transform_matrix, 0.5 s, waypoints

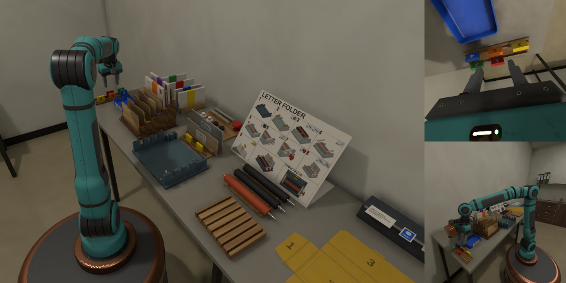R 453 570 104, 2 23 -97, -100 8 0, 54. Camera -162 -809 802, 58 56 -59, 72 -69 6
matrix: -0.079 -0.997 0.021 0.453 -0.969 0.082 0.231 0.570 -0.232 -0.002 -0.973 0.104; gripper: 0.054

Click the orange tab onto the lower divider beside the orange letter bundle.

matrix: -0.079 -0.997 0.021 0.451 -0.968 0.082 0.238 0.569 -0.239 -0.002 -0.971 0.044
